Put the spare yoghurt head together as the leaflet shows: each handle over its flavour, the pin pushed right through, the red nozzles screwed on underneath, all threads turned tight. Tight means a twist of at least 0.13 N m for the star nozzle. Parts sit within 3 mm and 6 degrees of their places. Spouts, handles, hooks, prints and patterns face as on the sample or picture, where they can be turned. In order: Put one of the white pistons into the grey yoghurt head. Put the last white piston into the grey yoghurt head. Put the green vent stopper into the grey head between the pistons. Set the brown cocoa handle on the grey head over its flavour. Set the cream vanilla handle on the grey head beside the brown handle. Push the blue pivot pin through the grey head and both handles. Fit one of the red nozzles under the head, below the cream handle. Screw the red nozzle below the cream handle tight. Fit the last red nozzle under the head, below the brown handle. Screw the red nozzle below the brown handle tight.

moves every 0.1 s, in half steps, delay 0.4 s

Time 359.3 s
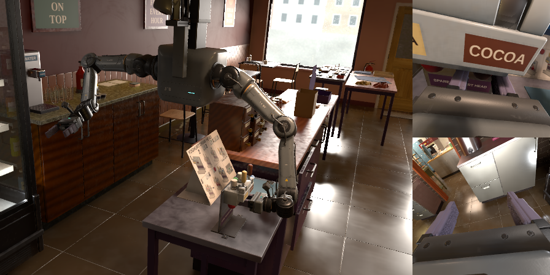C519 R338644648469524408409522536094e347580769 L540688608409507541541500591041e592616635

L528500497
L527500495
L524500497
hold
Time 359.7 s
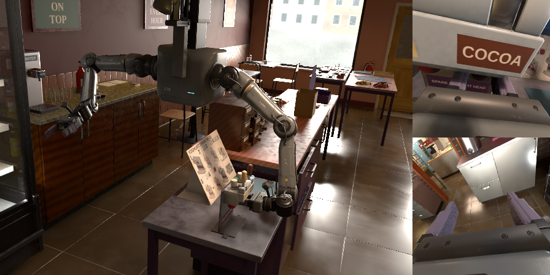C519 R337644648469524408409522536094e347580769 L542688608409506540540500591042e593616636

hold
hold
L507500503
L503500501
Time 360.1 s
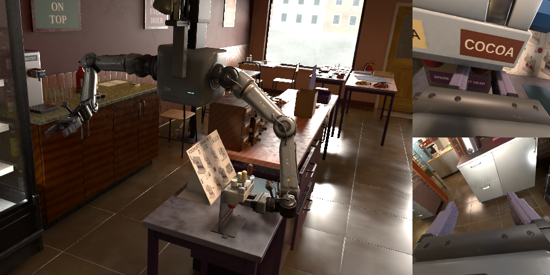C519 R337644648469524408409522536094e347580769 L544688607409506540540500592042e593617637

L500500500
L496500498
hold
hold
L500500500500500500493
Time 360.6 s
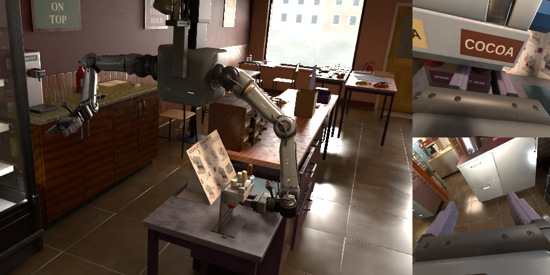C519 R338644648469524408409522536094e347580769 L544688607409507540540500592041e593617637

hold
hold
hold
hold
L500500500500500500496
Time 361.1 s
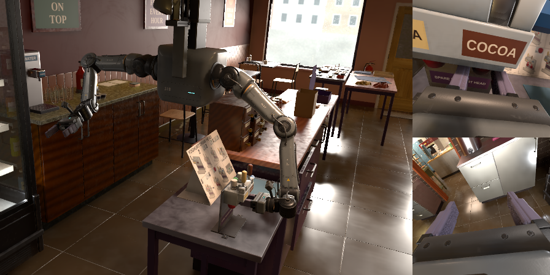C519 R338644648469524408409522536094e347580769 L544688606409507540540500591041e593617636

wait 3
L500500500500496500500
L500500500500492500500
L500500500500482500500
L501500497500472500500
L501500497500468500500
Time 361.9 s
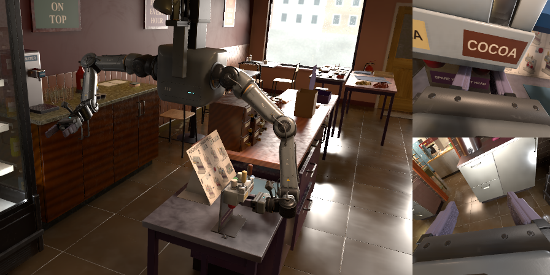C519 R338644648469524408409522536094e347580769 L543688606409507540540500592036e593617637

L502500499500466500500
L502500499500466500500
L503500498500470500500
L504500500500478500500
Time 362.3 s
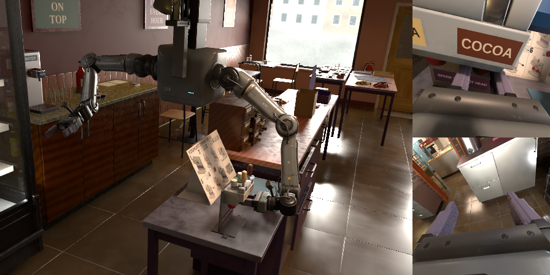C519 R338644648469524408409522536094e347580769 L543688606404507526527500596037e597615640

L504500500500482500500
hold
hold
L503500501500494500510
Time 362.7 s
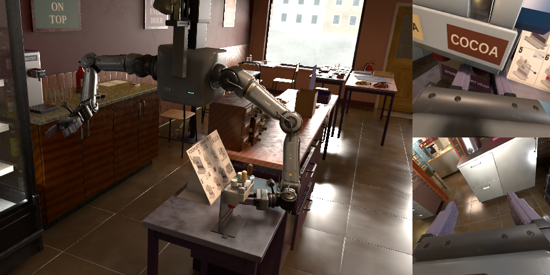C519 R337644648469524408409522536094e347580769 L543688606401507508508500600036e601613645

L503500501500496500506
hold
hold
hold
